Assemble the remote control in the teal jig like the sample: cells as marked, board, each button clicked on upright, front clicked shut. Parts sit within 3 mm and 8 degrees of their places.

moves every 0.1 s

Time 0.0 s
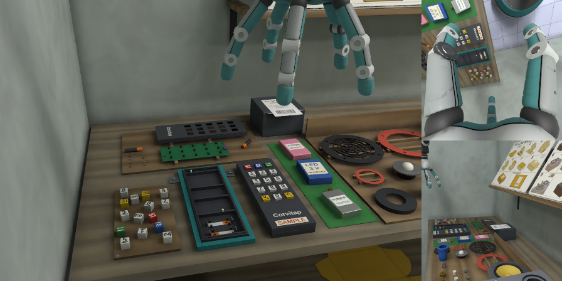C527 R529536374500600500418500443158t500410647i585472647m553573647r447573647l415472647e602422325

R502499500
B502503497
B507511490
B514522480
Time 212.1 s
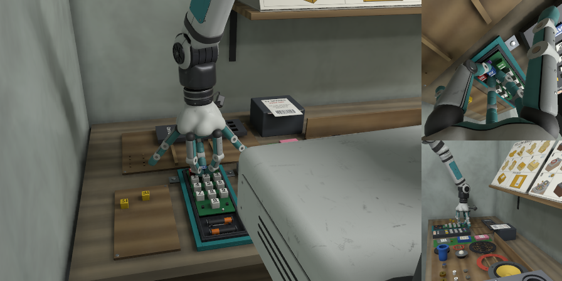C527 R497607430505600496518495402014t500485646i604466637m509512647r491513647l392465634e527464380

hold
hold
R501497499
R501494499
R501494499
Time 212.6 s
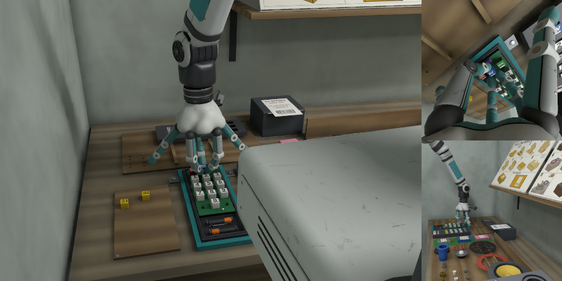C527 R497606430505600495518494402015t500485647i604466637m509512647r491513647l392465634e528463380

hold
hold
hold
Rm498497498r502498498
hold
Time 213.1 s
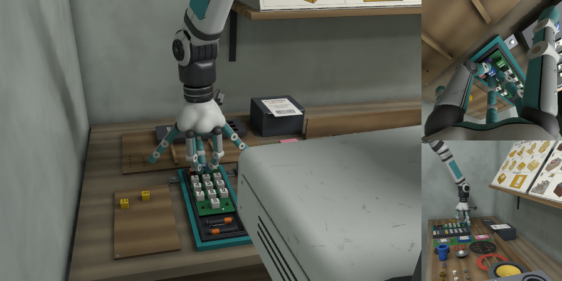C527 R497605430505600495518494402014t500485647i604466637m509512647r491513647l392465634e528463380

hold
R501500500497500501500
R501501500494501502500
R501502500
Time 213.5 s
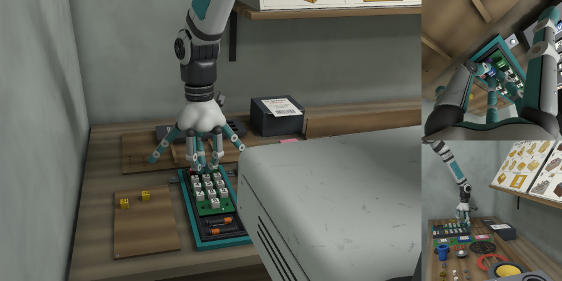C527 R497606430504599491518490402014t500485647i604466637m509512647r492513646l392465634e528464381

R501502499498500501500
R501502499
R501502499m499498499r500497499
hold
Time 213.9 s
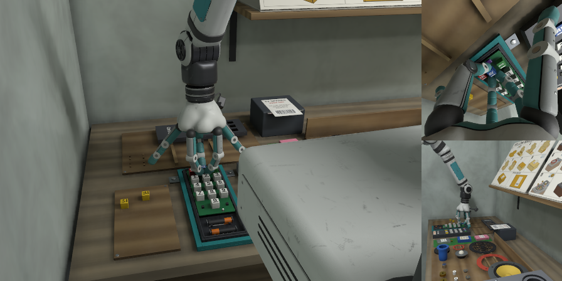C527 R497607430503599489518489402014t500485646i604466637m509512647r492513646l392465634e528465382

hold
hold
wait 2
R501498499
R502495499
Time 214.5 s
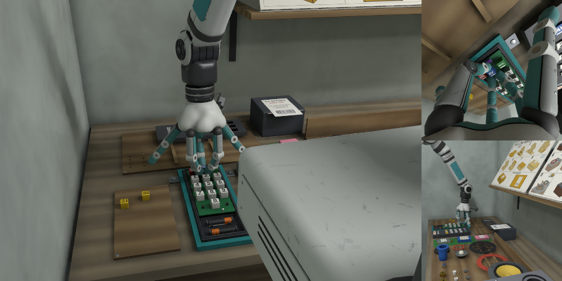C527 R497606430503599489518488402014t500485647i604466637m509512647r491513646l392465634e528465382

R501495499
hold
R501498499
hold
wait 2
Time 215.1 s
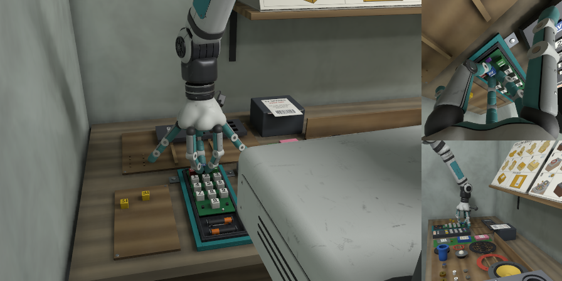C527 R497605430503599489518488402014t500485647i604466637m509512647r491512646l392465634e529464381

R502501499503499499500
R502502499505499498500
R501502498
R501502499
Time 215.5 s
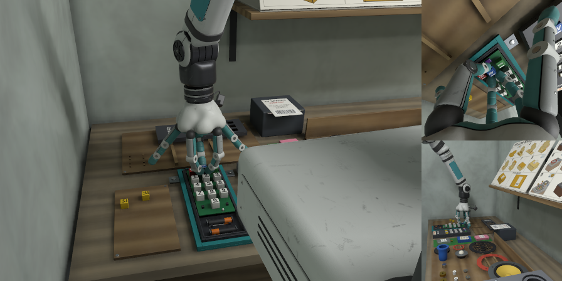C527 R497606430505600493518493402014t500485647i604466637m509512647r491512646l392465634e528464381

R502502499
R502503499
hold
hold
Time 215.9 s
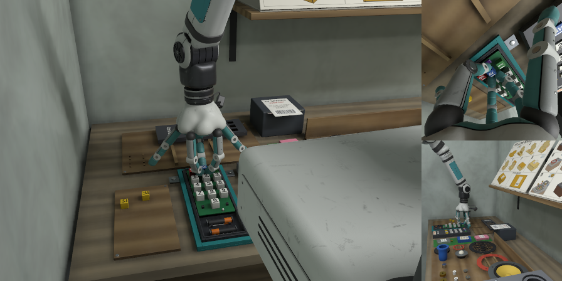C527 R497607430505600493518493402014t500485646i604466637m508512647r491513646l392465634e528464381

hold
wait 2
R501498499
R501495499
R502495499
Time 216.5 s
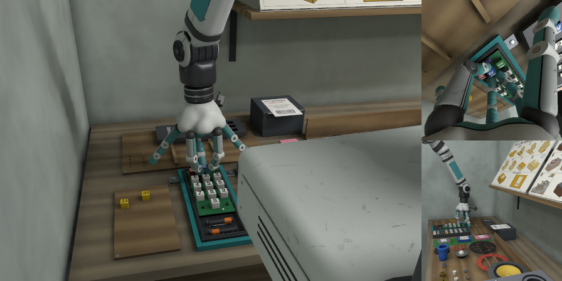C527 R497606430505600493518492402014t500485647i604466637m508512647r491512646l392465634e528464380

hold
R501498499
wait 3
R501500501
R500501502500499500500
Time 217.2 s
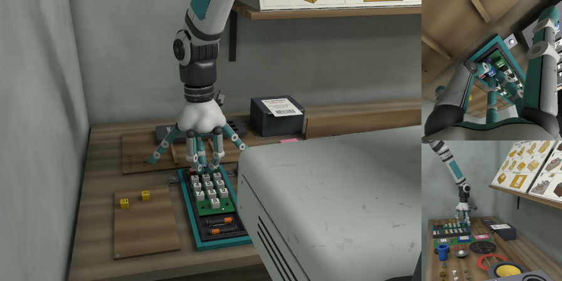C527 R497606430505600493518492402014t500485647i604466637m508512647r491512646l392465634e528463380

R500501501
R501502499
R501502499
R501502499
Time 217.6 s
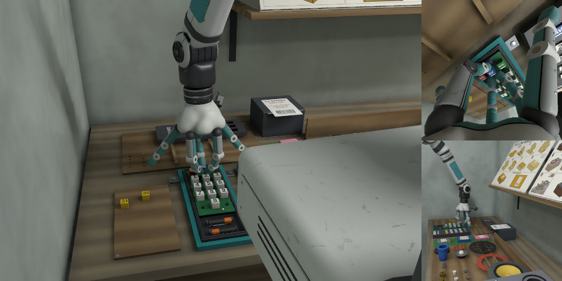C527 R497607430505600493519492402014t500485647i604466637m508512647r491512646l392465634e527464381

hold
hold
hold
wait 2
R502497499
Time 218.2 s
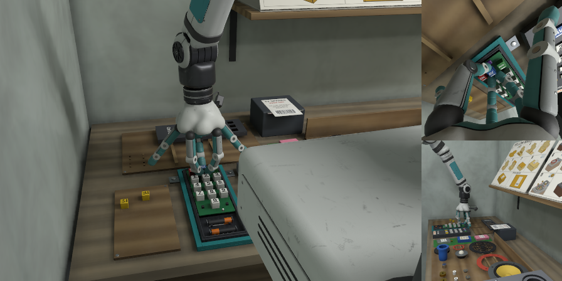C527 R497607431505600493519493402014t500485646i604466637m508512647r491513646l392465634e527464381

R502494499m500496499r502498499
R501494499
hold
hold
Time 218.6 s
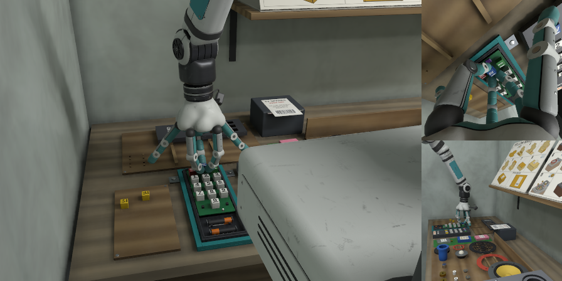C527 R497605430505600493519492402014t500485647i604466637m509512647r492513647l392465634e528463380

hold
hold
R500500499499503499500
R499502499498505498500
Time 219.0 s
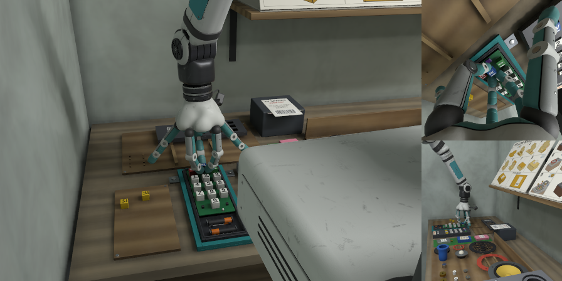C527 R496606430506599492516491402014t500485647i604466637m509512647r492513647l392465634e528464381

R499503499m498498499r500497499
R500502500
R501501500
R502502499
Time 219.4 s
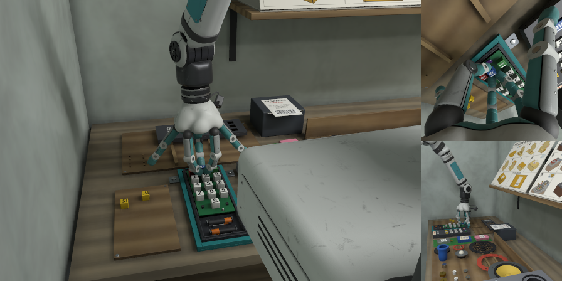C527 R496607430507599491515490402014t500485647i604466637m509512647r491513647l392465634e527465381

hold
hold
hold
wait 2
R501498499
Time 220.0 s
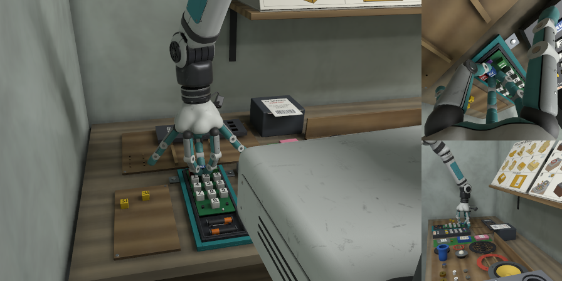C527 R496607430507599491515490402014t500485646i604466637m508512647r491513647l392465634e527465381

R501494499
hold
hold
Rm500496498
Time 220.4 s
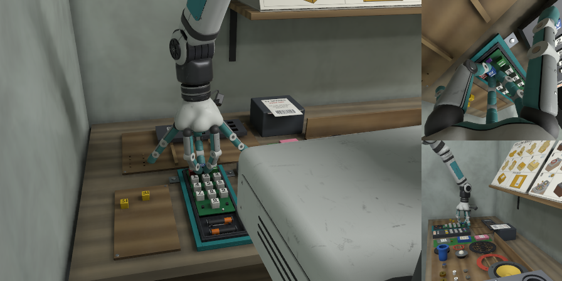C527 R496606430507599491515490402014t500485647i604466637m508512648r491513647l392465634e527464381

hold
hold
R503500498504498501500
R504501498508497502500
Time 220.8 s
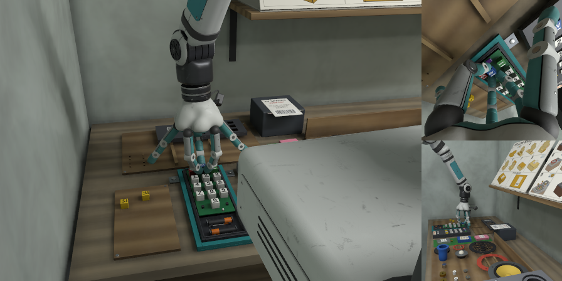C527 R496606430506600493516493402014t500485647i604466637m509512647r491513647l392465634e527464380

R503501498507498502500
R501501499
hold
R501501499
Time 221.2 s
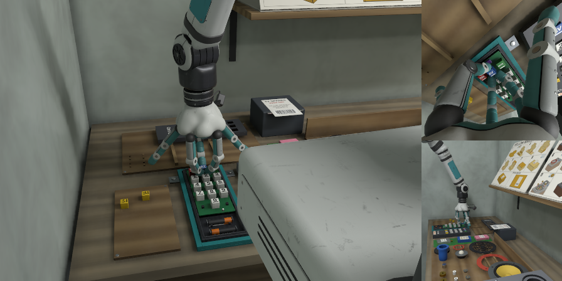C527 R497607430505600500518499402014t500485647i604466637m509512647r491513647l392465634e527462379

hold
hold
Rm499498499r500497498
hold
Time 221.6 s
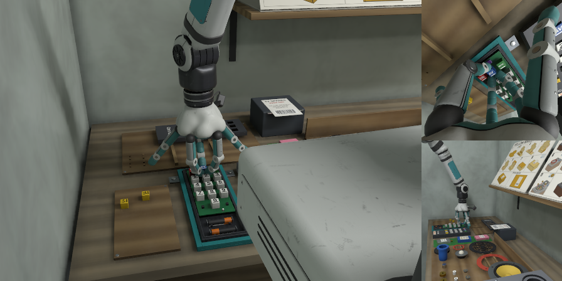C527 R497607430505600500518499402014t500485647i604466637m509512647r491513647l392465634e527462379

hold
Rt500502499i502499499m500499499r500498499
Rt500501500i501500500m501500500r500500501
Rt500499500r500501500
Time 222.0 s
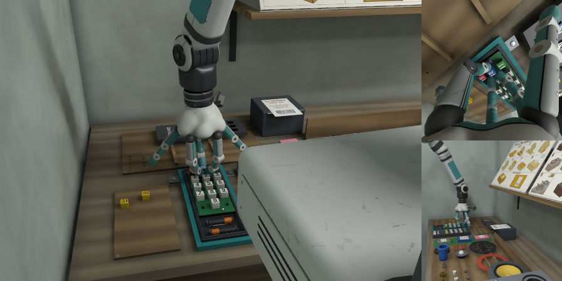C527 R497607430505600500518499402015t500484647i605466636m509512647r491512646l392465634e527462379

Rm501501500
Rt500499500r499501500
Rt500498500m501502500
Rt500497499m502503500r498502500
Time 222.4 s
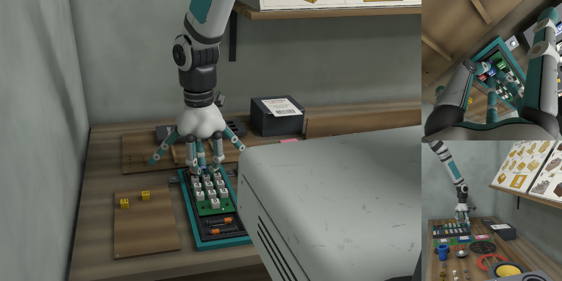C527 R497607430505600500518499402017t500483647i603467637m510513647r491514646l392465634e527462379

Rt500497499
Rt500499500m502503501r498502500
hold
Rr499502501
Rr499502501
hold
Rr498502501
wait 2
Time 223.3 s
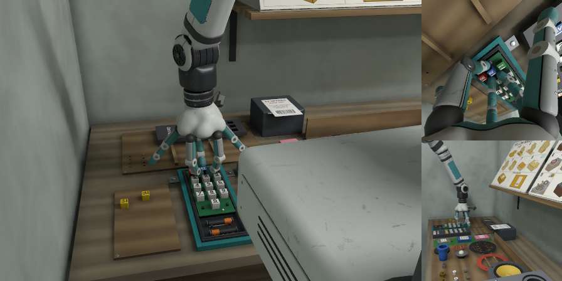C527 R497607430505600500518499402022t500481647i603467638m511515647r490516646l392465634e527462379

R501497499
R501495499
R501493499r499501501
R501492499i505498496r501499500l497499498
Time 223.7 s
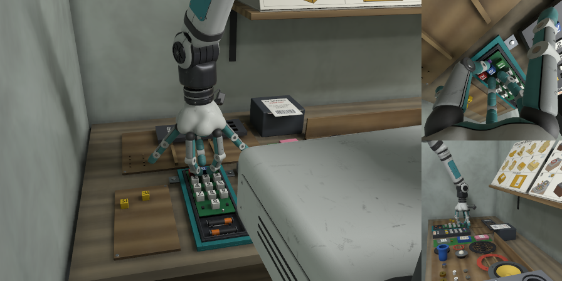C527 R497606430505600500518499402024t500481647i603467638m512516647r488517647l392465634e528461378

R501494499m500500499l496499496
R501497500
R501498500i504499496r500499500l496499496
Ri504499496l498499498
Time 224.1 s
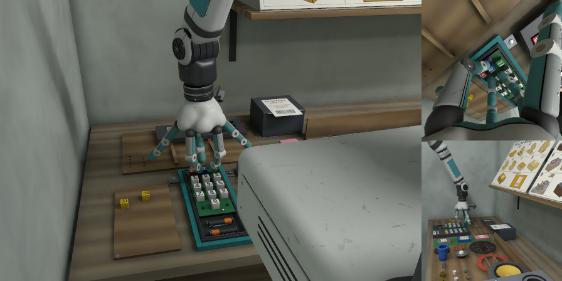C527 R497604430505600500518499402023t500481647i608465634m512516646r489516647l392465633e528460378

Rl496498496
Ri507498494l498499498
hold
Rl496499496
R501499498499500500500i503499497m499500500l496499496
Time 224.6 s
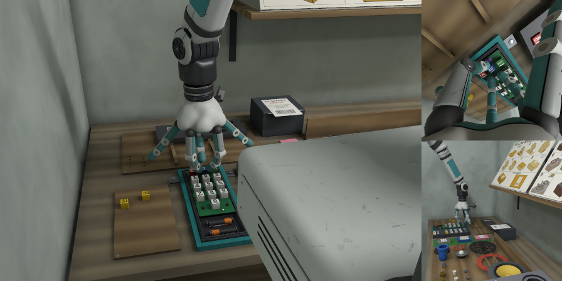C527 R497604430505600500518499402023t500481647i612464630m512516646r489515647l392465633e528460378

R503499491495500502500
R504498486492500503500l498499498
R503500490495500502500
R502503496498500501500
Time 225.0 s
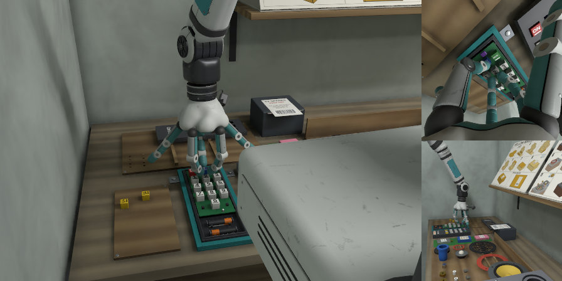C527 R497604426502600492518492402022t500481647i612464630m511516646r489515647l392465633e529460378

R501503499499503501500l496499496
R501502499500506500500
R501504498500505500500
R501507498l498499498
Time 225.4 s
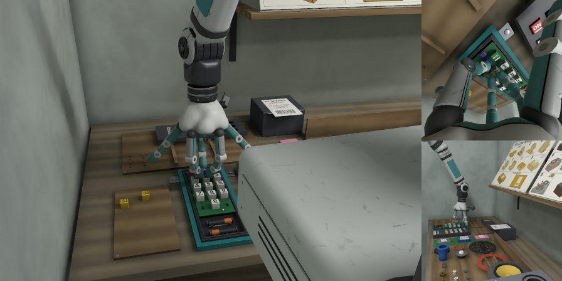C527 R497604426501600492512492401021t500483646i612464630m511516646r489515647l391465633e529460379

hold
Rt500496502
Rl496499496
Rt500495503
R502504497t500494504m501500500
R502499497t500493504
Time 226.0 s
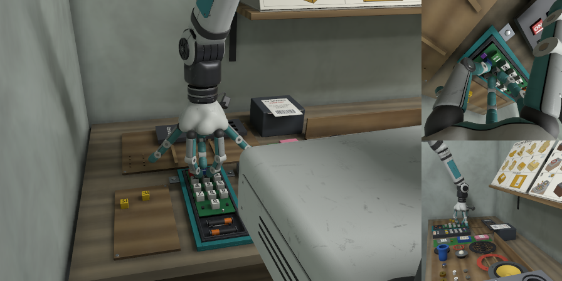C527 R497605426501600492512492401020t500484645i612464630m511516646r489515647l392465633e529461379

R501494496
R497491496499503500500t500494503
R491489494500507500500t500499500
R481492489501517500500t500503498
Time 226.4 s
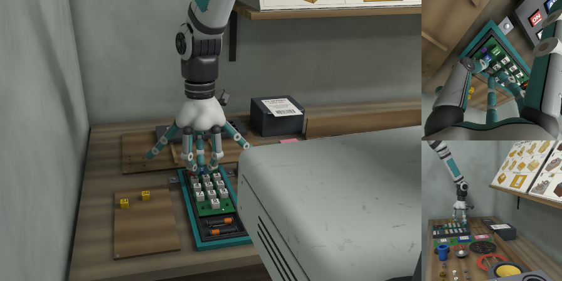C527 R495602424501600491507491401025t500477649i612464630m512516646r489515647l392465633e529459377

R472495484502527500500
R469497483502534499500
R469498483502539499500
R470499483502540499500
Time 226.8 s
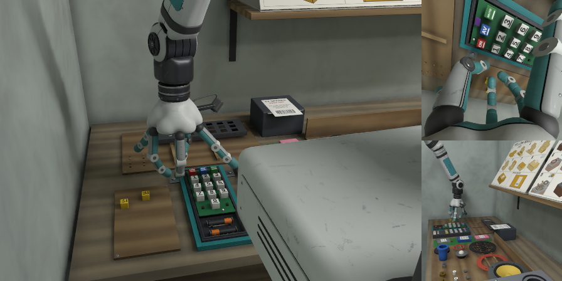C527 R481601417498600495458495409023t500480647i612464630m512516646r489515647l392465633e523458372

R471499483502540499500
R471500484502540499500
R470500484501539499500
R470501483501534499500
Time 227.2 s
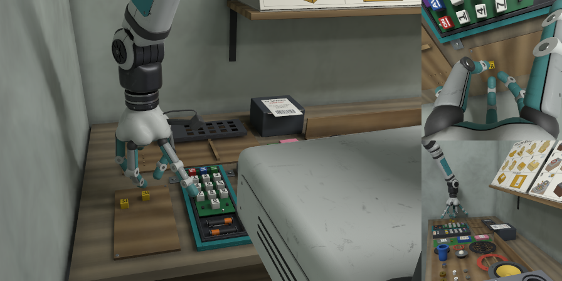C527 R470601411499600499418498443023t500480647i612464630m512516646r489515647l392465633e516459367

R472504484501529499500
R481507489500519499500
R491509494500509500500
R498506498
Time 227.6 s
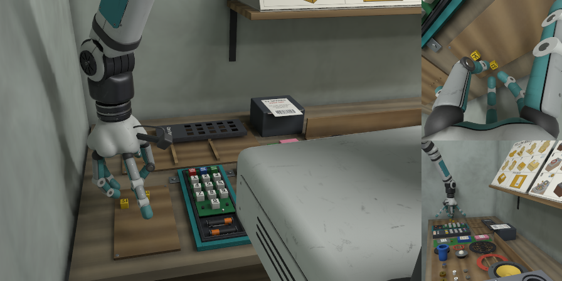C527 R459604405500600500403500477023t500480647i612464630m512516646r489515647l392465633e510463364

hold
R501499499
hold
hold
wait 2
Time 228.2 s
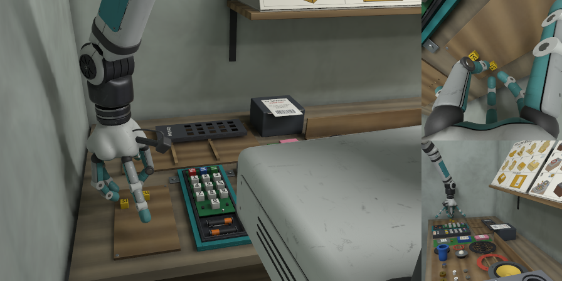C527 R459605405500600500403500478023t500480647i612464630m512516646r489515647l392465633e510463364

R501504497
R500510496
R500512497
R500510499
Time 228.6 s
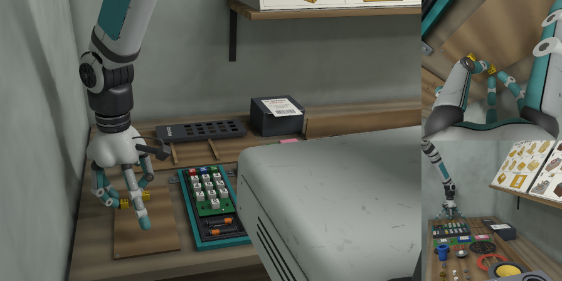C527 R458609404500600500403500477023t500480647i612464630m512516646r489515647l392465633e508466365

R501505499
hold
hold
R501499500
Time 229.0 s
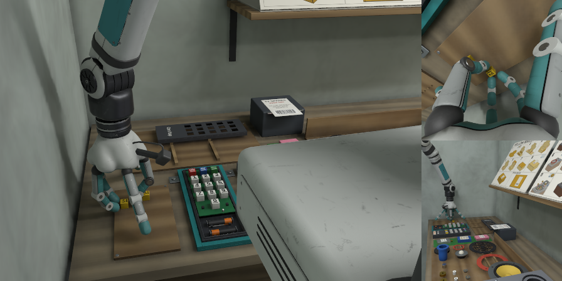C527 R458610404500600500403500477023t500480647i612464630m512516646r489515647l392465633e508467365

Rt500502500i501500499m499499500r501498500l495498496
Rt500505500m497496500r503496500
R501499499t500505500r503496500
Rt500505500m497496500r504495500
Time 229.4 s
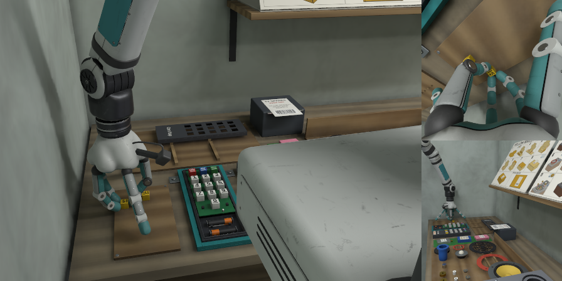C527 R458610404500600500403500477016t500484647i611464631m510513647r491513647l388463630e508467365

Rt500501500i502499498m497496500r501499500
Rt500503498i501499498m499498499r502497498l500500501
R501498499t500504497i499500500m499498498l504502504
R501492499i498500502m499499498
R503484500500501500500t500503498i499500501
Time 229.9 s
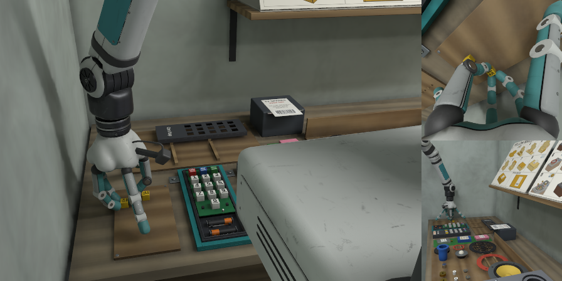C527 R458609404500600500403500477014t500485647i608465634m509512647r491512647l391465633e508466365

R513478499500509500500t500503499
R525477498500518501500
R535484498500528502500
R542491497500536502500
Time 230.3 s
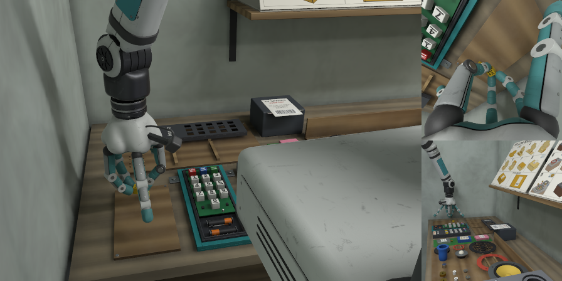C527 R468601404498600500400498504014t500484647i608465633m509513646r491512647l394466635e515457363

R542496497501539503500
R540498497501540503500i499500500l499499499
R539499497501540502500
R538499497502539501500
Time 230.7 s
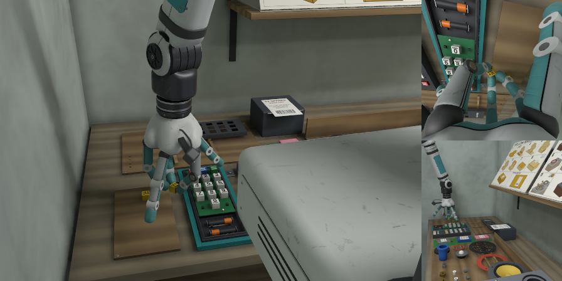C527 R483600403495600503416494555014t500484647i607465634m509513646r491512647l394466635e525450363

R540500497502539501500i497501502m500498499
R542501497502538501500
R540502497502532501500
R535504497501525500500
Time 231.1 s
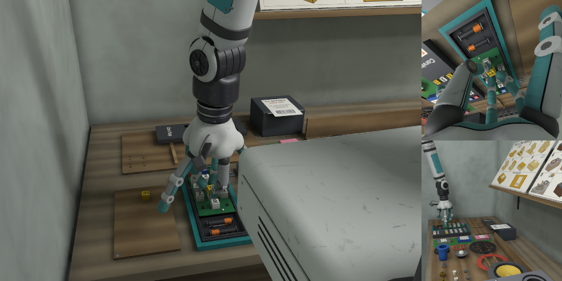C527 R503601402496600509465490593015t500484647i604466636m509512646r492512647l394465635e532446363

R523508497501515500500
R510510499501506500500
R503506499
hold
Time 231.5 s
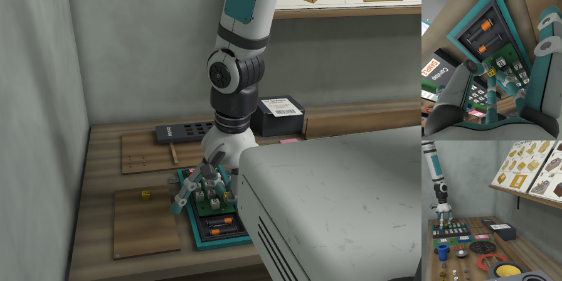C527 R509604402498599510479490597015t500484647i604466636m509512646r492512647l394465635e532447366

R502499499500500500500
hold
hold
hold
hold
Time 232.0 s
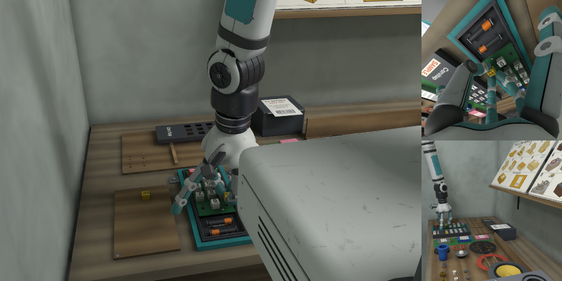C527 R509604402498599510479490597015t500484647i604466636m509512646r492512647l394465635e532447366

R500502500500497500500
R500504500500495500500r500497498
R500503500
R501502500500499500500
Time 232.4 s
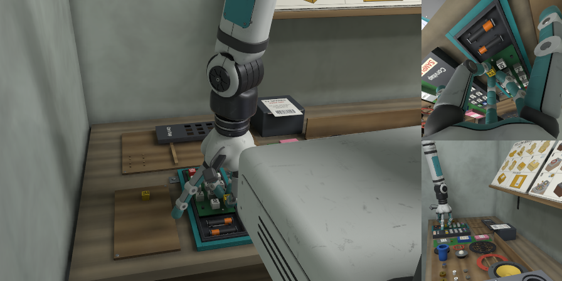C527 R509606402498599510474490596015t500484647i604466636m509512646r491512646l394465635e532448367

R501502499
R501502499
hold
hold
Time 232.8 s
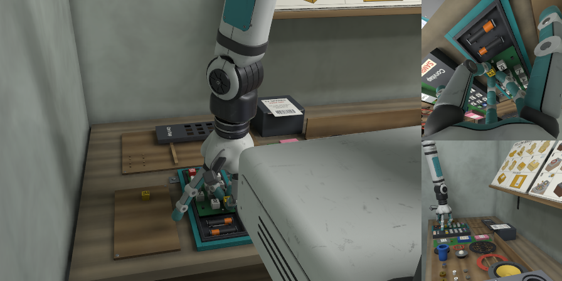C527 R509607402498599510474490596015t500484647i604466636m509512646r491512646l394465635e531449367

R501499500
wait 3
Rt500502499m500499500r500499500
Rt500499500m500499500r500499500l499500500
Rm500501500r500501500
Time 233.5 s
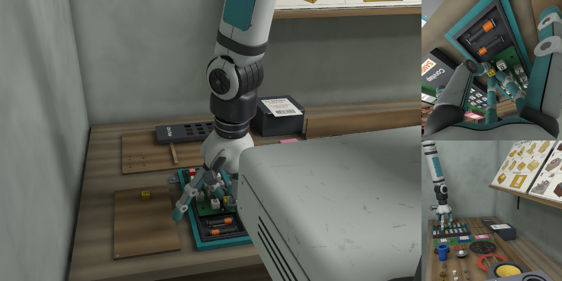C527 R509607402498599510474490596015t500484647i604466636m510513646r491512647l394465635e531449368

Rt500499500m501501500r499501500
Rt500499500l500500501
Rm501502500r499501500l502500502
Rt500498500i501500499r499502500l499500500
